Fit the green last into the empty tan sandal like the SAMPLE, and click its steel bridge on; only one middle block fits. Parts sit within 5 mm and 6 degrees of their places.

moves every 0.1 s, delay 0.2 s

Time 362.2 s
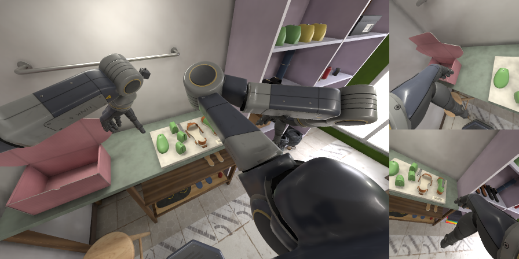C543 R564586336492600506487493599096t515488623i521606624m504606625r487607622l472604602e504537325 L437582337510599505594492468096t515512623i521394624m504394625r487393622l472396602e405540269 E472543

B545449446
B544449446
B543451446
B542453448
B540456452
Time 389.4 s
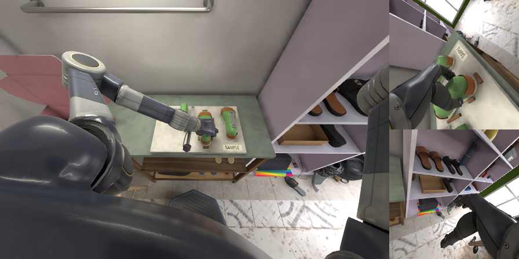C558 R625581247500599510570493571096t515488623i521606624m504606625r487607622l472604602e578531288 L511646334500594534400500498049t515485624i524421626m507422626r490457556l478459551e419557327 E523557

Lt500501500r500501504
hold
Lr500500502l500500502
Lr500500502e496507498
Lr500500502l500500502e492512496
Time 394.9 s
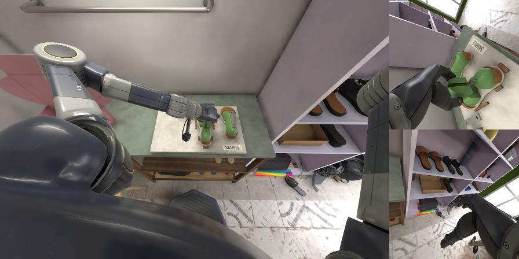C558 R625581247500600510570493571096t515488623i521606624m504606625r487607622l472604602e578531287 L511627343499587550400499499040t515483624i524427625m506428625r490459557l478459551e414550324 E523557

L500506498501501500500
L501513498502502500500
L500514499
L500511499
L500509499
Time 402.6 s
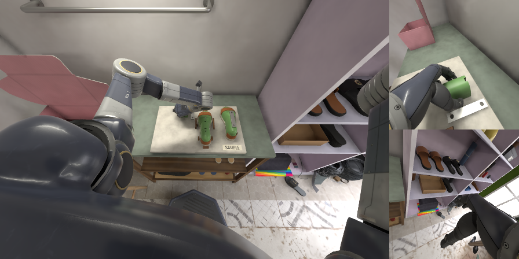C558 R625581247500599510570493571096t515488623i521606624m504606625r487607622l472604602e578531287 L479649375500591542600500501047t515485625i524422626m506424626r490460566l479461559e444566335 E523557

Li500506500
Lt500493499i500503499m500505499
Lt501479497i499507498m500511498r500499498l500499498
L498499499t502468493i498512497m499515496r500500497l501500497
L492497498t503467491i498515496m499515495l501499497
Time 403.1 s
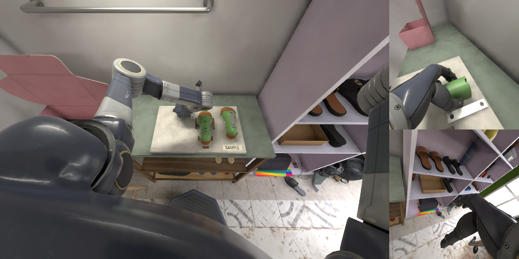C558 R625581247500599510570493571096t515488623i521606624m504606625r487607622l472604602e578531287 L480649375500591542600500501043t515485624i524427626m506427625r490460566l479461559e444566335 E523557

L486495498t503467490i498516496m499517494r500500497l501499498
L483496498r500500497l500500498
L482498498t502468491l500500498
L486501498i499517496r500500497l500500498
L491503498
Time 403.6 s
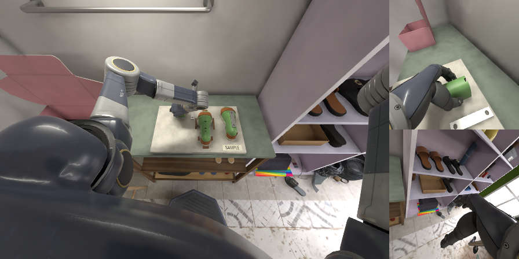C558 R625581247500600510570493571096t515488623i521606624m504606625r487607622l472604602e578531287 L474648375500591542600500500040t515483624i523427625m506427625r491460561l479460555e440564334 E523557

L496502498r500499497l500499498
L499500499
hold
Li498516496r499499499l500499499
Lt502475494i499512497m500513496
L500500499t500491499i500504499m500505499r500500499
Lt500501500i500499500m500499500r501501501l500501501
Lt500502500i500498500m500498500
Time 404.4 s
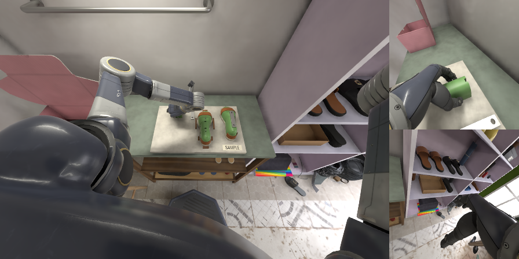C558 R625581247500600510570493571096t515488623i521606624m504606625r487607622l472604602e578531287 L470649374500591542600500501041t515483624i524427625m506427625r490458557l478458551e437564334 E523557

Lt500502500i500497500m500497500
Lt500503500i500496500m500496500
Lt500509500i500489500m500489500r499501502l501501502
Lt500509500i500488500m500488500r499500506l501502503
Ll500501505
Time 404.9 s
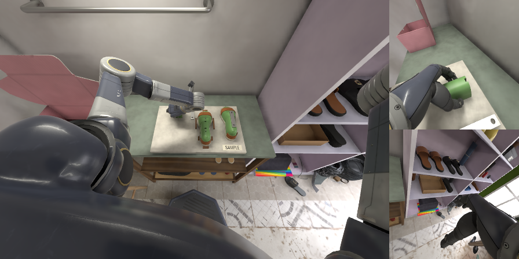C558 R625581247500600510570493571096t515488623i521606624m504606625r487607622l472604602e578531287 L470650374500591542600500501054t515489625i524420625m506420625r491460558l478460553e437564334 E523557

Lt500502500r500500503
Lr500500502l500500503
Lr500500502
Lr500500502l501500502
hold
L499498499r500500501
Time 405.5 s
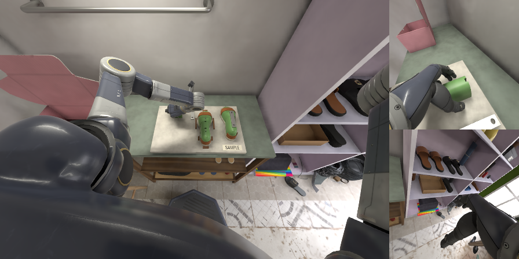C558 R625581247500600510570493571096t515488623i521606624m504606625r487607622l472604602e578531287 L470650374500591542600500501068t515495625i524412625m506412625r490460565l479461559e437564334 E523557

L499488499
L500476499
L500469498499500500500
L499467497497500500500
L499467496495500500500
L500469496493500500500
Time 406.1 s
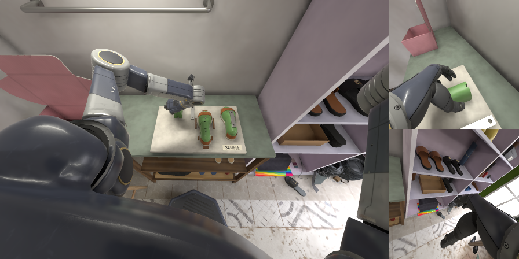C558 R625581247500600510570493571096t515488623i521606624m504606625r487607622l472604602e578531287 L471639374500591541600500500068t515495625i524412625m506412625r490460566l479461560e435558334 E523557

L499475496493500500500
L499482496494500500500
L500491497
L500497499
hold
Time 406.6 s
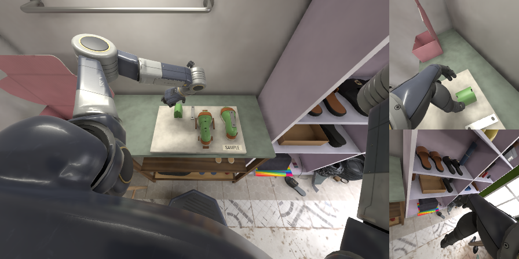C558 R625581247500599510570493571096t515488623i521606624m504606625r487607622l472604602e578531287 L470626372500595530600499500068t515495625i524412625m506412625r490460566l479461560e432549332 E523557

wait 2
Lt500501500i499497500m500505499
Lt500507500i496491500m499522490
Lt500513500i493486500m499537472
Lt500514498i493487498m500536460
Lt500510498m501520463
Lt500504499i498497499
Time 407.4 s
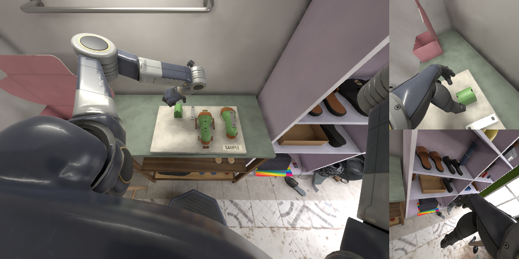C558 R625581247500600510570493571096t515488623i521606624m504606625r487607622l472604602e578531287 L470626372500595530600500500069t515503625i520402625m505437613r490460566l479461560e432549332 E523557

hold
Lm500500497
hold
hold
hold
hold
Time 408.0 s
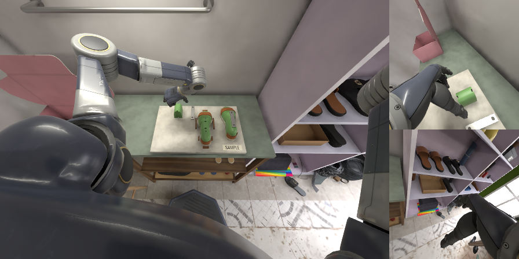C558 R625581247500599510570493571096t515488623i521606624m504606625r487607622l472604602e578531287 L470626372500595530600500500072t515512623i516394624m506456575r490460566l479461560e432549332 E523557

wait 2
L510501503496500500500t500494502i499512502
L521503508492500501500t500489501i499517498
L530505511488500501500t500489501i500515496
L534506513487500500500t500490499i500512487
L532505512488500500500t500491494i501512485
L526504509489500500500t500489488i501511489
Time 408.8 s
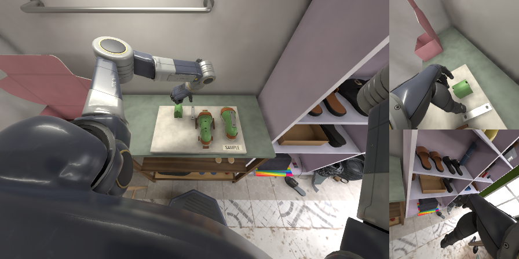C558 R625581247500600510570493571096t515488623i521606624m504606625r487607622l472604602e578531287 L480628376500599516600500501051t515501625i515413621m506456575r490460566l479461560e441552335 E523557

L519503507492500500500t501489484i502509495
L513502505495500500500t501489488i500502499
L506500502t501489493i500503499
Lt499497500i500505499m500500499r500500499l500500499
Lt500499499i500502500r499500500l500500499
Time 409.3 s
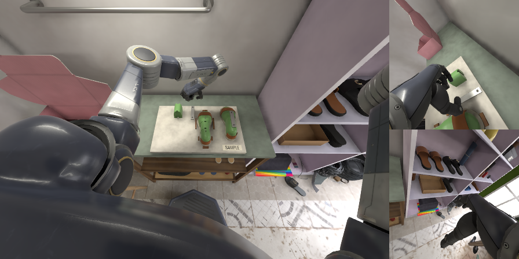C558 R625581247500599510570493571096t515488623i521606624m504606625r487607622l472604602e578531287 L492630380499600500600501501026t516483608i516427608m506456575r490460566l479461560e459557336 E523557

L499500499500500499500t501498499r500500501l500500501
Lt500499499i500502500r500500501l500500501
Lt500492498i501509497m500500498r500500498l500500498
Lt500499500i500499500m500500501r500500499l500500499
Lm500500501
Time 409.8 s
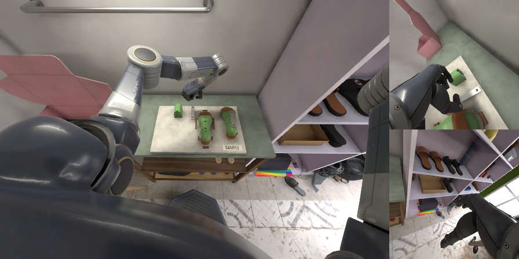C558 R625581247500599510570493571096t515488623i521606624m504606625r487607622l472604602e578531287 L492630380500600500600500501019t516478606i517431607m506456574r490460566l479461560e460557336 E523557

Lr500500501l500500501
L499499499t500501500
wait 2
L499499499l501500500
L499498499
hold
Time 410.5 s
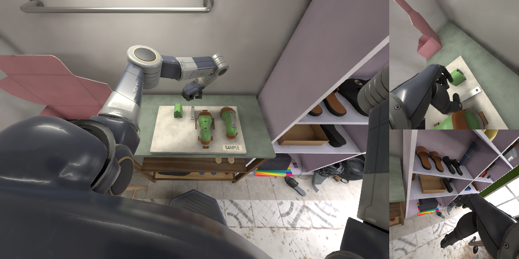C558 R625581247500599510570493571096t515488623i521606624m504606625r487607622l472604602e578531287 L492630380500600500600500501019t517477606i517429607m506456574r490460566l478461559e460557336 E523557

L499499499
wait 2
L500515499
L500532499
L500540499
L499541500
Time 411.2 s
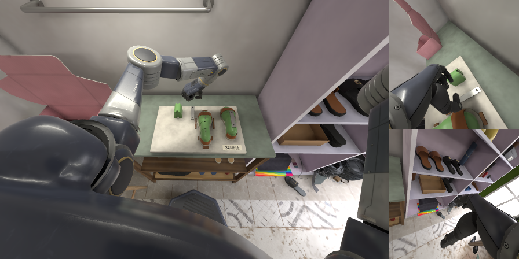C558 R625581247500599510570493571096t515488623i521606624m504606625r487607622l472604602e578531287 L492632380500600500600500501019t517477606i517429607m506456574r490460566l479461559e460559336 E523557

L499536499500501500500
L499528499
L500520499
L499514499501500500500
L499510499
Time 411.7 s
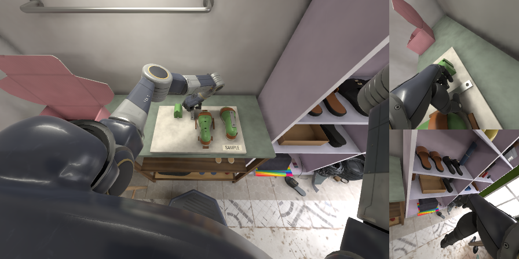C558 R625581247500600510570493571096t515488623i521606624m504606625r487607622l472604602e578531287 L492653380500600499600500500019t517477606i517429607m506456574r490460566l479461559e465570334 E523557

L499509499
L499505499
L499501499
hold
Lt501495500i501505500
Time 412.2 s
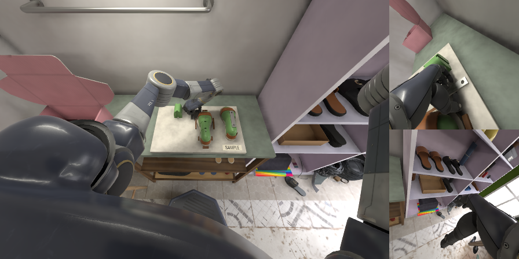C558 R625581247500599510570493571096t515488623i521606624m504606625r487607622l472604602e578531287 L492659380500600500600500500019t517477606i517429607m506456574r490460566l479461559e467574333 E523557

hold
Li500505500
Lt500498500i500505500
Li500505500
Lt500498500i501505500
Lt500497500i500505500
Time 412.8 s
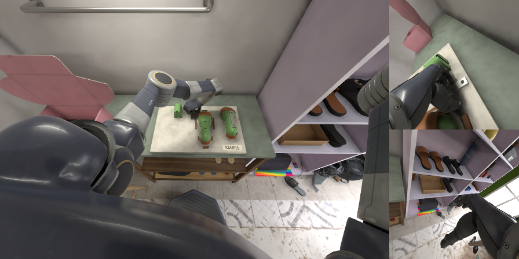C558 R625581247500599510570493571096t515488623i521606624m504606625r487607622l472604602e578531287 L492659380500600500600500500011t518472606i517435608m506456574r490460566l479461559e467574333 E523557

Lt500499500i500501500
Lt500499499i500502499
Lt501496498i501504498m500500497r500500497l500500498
Lt500495497i501506497
Lm500500497r500500497l501500497
Lt500494498i501507497m500500497r500500497
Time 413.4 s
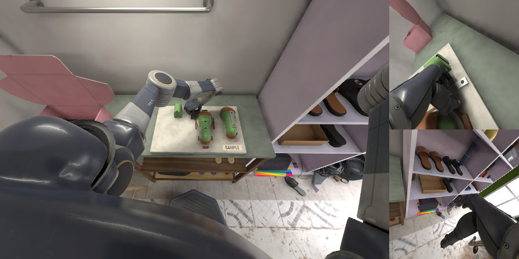C558 R625581247500599510570493571096t515488623i521606624m504606625r487607622l472604602e578531287 L492659380500600500600500500007t518470606i518439608m506456572r490460564l479461558e467574333 E523557

Lm500500497r500500497l501499498
Lm500500497r500500497l500500498
Lm500500497r500500497l500500498
hold
L499497499t500494497i501509496m500500497r500499498l500499498
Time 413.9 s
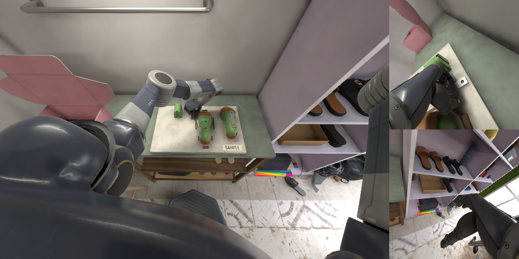C558 R625581247500599510570493571096t515488623i521606624m504606625r487607622l472604602e578531287 L492659380500600500600500500007t518469606i518438608m506456568r490460560l479461555e467574333 E523557

L499492499t500493497i502509496m500500497r500499498l500499498
L499483499m500499498
L500475499m500499498r500499499l500499499
L501467496l500499499
L503459491r499499499
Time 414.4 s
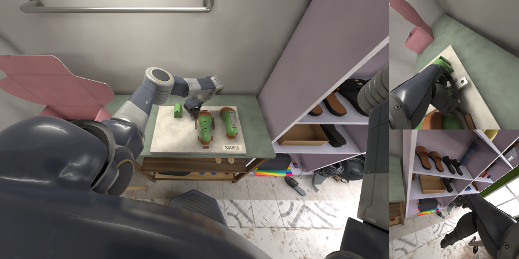C558 R625581247500600510570493571096t515488623i521606624m504606625r487607622l472604602e578531287 L492654380500600500600500500007t518469607i518439608m506456563r490459557l479460552e466572334 E523557

L509461480e490482503
L515472466e496489502
L520484457i501509495r500498499e505488501
L522492455e512482499
Re498498501 L521496456e517484498
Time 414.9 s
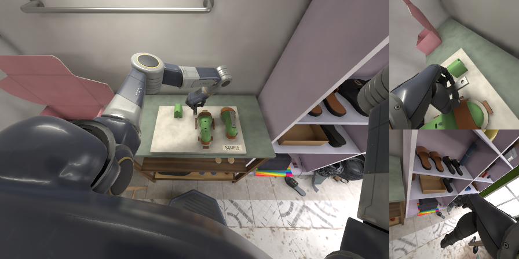C558 R625581247500600510570493571096t515488623i521606624m504606625r487607622l472604602e578531287 L499636367500600501600500500007t518469607i518439608m506455562r490458556l478459551e461560336 E523557

L520497459e520486497
L516499465e518489496
L511498474
L506499483
L503499493
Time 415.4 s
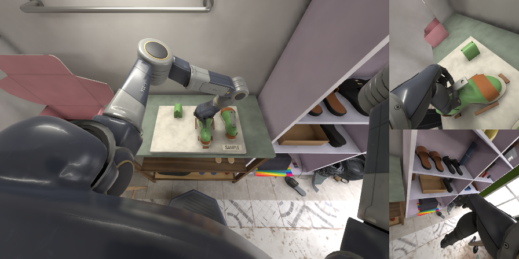C558 R625580247499599510570493571096t515488623i521606624m504606625r487607622l472604602e577530287 L509634349500600501600500500007t518469607i518439608m506455562r490457556l478459551e468552335 E523557

L500500498499500500500
hold
hold
L499503500499500500500
L499508500498500499500
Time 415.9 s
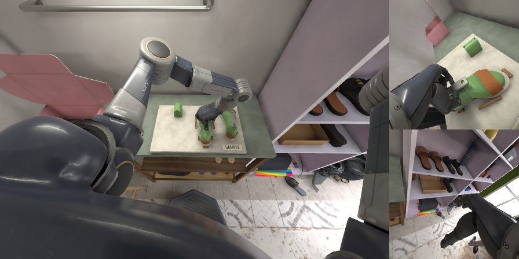C558 R625580247500599510570493571096t515488623i521606624m504606625r487607622l472604602e577530287 L510634346500600500600500500007t518469607i518439608m506455562r490457556l478459551e470552335 E523557

L499508500498500499500
L499507500
L499506499
L499505499
hold
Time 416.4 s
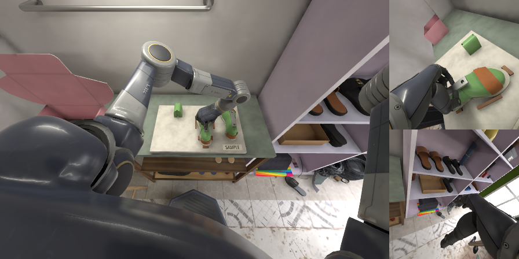C558 R625580247500599510570493571096t515488623i521606624m504606625r487607622l472604602e577530287 L510638346501600497600499500007t518469607i518439608m506455562r490457556l478459551e470554335 E523557

hold
hold
L499503499t501488494i503514492m500500501r500500501
L499506499t501482490i504519488
L499509499
L499512500
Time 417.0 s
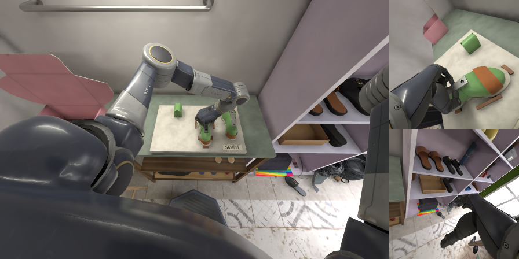C558 R625580247500599510570493571096t515488623i521606624m504606625r487607622l472604602e577530288 L510639346501600498600499500007t518469606i519439608m506455563r490457556l478459551e470555335 E523557

L499514500t501482491r500500499
L499516499t502482491m500500499
hold
hold
L499515500
